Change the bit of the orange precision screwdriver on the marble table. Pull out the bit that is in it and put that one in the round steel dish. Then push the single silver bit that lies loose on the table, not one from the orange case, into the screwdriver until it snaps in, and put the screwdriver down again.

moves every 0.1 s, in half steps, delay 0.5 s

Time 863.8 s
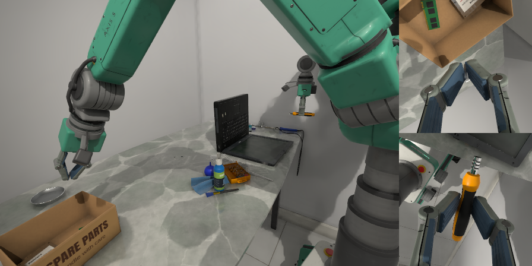C517 R617550472500600500546500589016e657426444 L421550351448585508434466433004e510446330

hold
hold
R508498498
hold
hold
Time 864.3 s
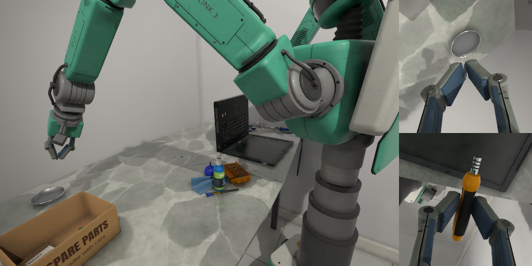C517 R601550483500600500554500584016e640426452 L395550379449585512429466438004e483445351

hold
hold
hold
hold
hold
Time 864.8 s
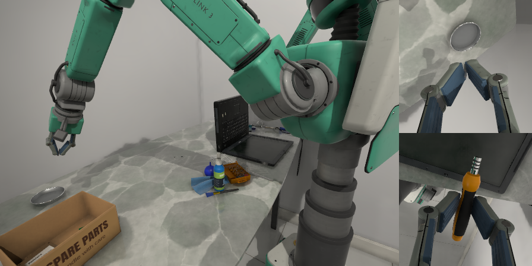C517 R601550484500600500554500584016e638426453 L394549382448585513429466439004e481444353

L494506504
L484518508
L466540518
L450558528
L438574533
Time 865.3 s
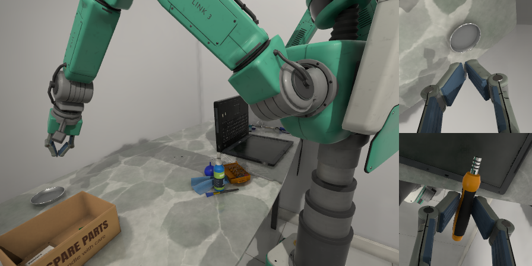C517 R600550483500600500554500584016e638426452 L394550381449585513428466439004e480445353

L430582535
L430582535
L432580535
L436576533
L442576530
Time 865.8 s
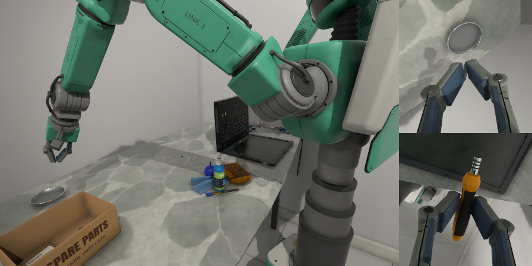C517 R600550484500600500554500584016e638426452 L387558385449585513428466439004e473453356

L458570520
L476560512
L492544506
L500530502
L504514500
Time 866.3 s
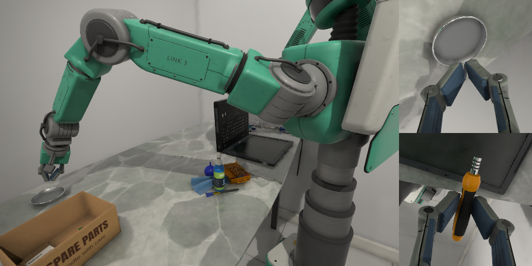C517 R600550484500600500554500584016e638426452 L368579394449585512428466439004e459480363

L506506500
hold
hold
hold
L504498502500500500510
